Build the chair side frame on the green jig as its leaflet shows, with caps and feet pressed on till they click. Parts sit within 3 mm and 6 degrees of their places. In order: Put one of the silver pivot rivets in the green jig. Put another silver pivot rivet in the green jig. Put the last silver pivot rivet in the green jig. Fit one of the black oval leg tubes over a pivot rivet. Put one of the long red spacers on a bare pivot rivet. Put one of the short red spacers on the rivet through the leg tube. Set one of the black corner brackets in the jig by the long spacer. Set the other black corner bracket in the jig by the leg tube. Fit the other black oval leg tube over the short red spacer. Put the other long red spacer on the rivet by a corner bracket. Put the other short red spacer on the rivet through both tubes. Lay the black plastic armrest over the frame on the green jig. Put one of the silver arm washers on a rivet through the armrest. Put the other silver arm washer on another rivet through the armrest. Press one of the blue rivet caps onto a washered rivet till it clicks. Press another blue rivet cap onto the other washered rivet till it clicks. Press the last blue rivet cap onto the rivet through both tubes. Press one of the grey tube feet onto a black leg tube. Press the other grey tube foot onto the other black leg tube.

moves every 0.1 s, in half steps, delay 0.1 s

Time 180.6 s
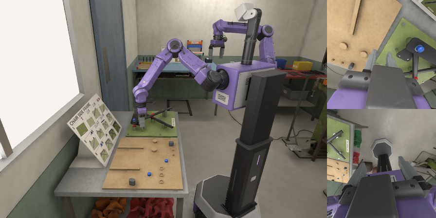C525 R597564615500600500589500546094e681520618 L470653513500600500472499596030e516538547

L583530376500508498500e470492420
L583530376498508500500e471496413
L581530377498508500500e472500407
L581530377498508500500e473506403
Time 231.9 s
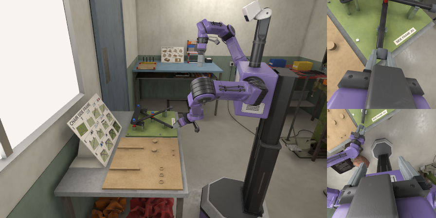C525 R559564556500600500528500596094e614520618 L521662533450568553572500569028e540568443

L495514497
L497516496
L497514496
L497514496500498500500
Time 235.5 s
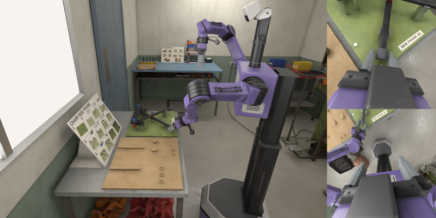C525 R559565556500600500528500596094e614520618 L514669537449568552571500570040e538572450

L500500500500500500500
L502498498
L507490493
L514480486500500500519
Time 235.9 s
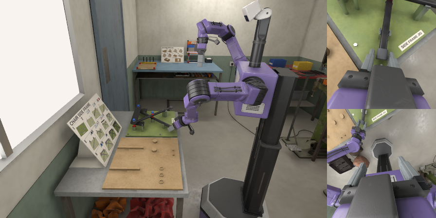C525 R559564556500600500528500596094e614520618 L514669537449568552571500570040e538572450

L521454479
L526432474
L523408478e528430457
L518400485
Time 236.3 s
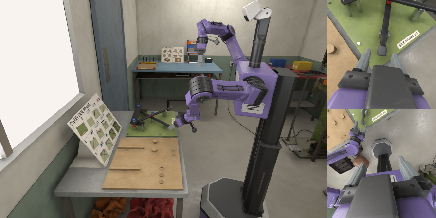C525 R559564556500600500528500596094e614520618 L518660533449568552571500570059e540564445

L509412493
L504434497
L502462498
hold
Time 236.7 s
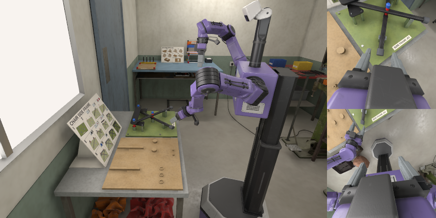C525 R559564556500600500528500596094e614520618 L519648532449568552571500570059e545555441

hold
L500498500
hold
hold
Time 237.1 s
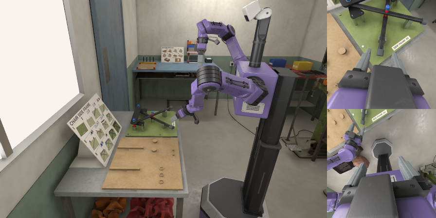C525 R559564556500600500528500596094e614520618 L519647532449569552571500570059e545554441

hold
hold
hold
hold
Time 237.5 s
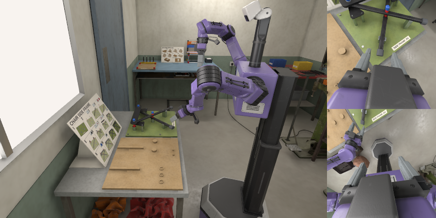C525 R559564556500600500528500596094e614520618 L519647532449569552571500570059e545554441

hold
hold
hold
hold
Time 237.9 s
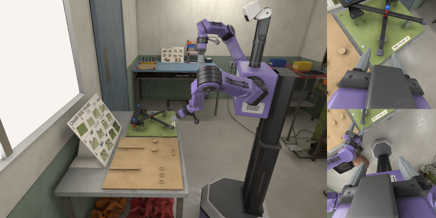C525 R559564556500600500528500596094e614520618 L519647532449569552571500570059e545554441

done
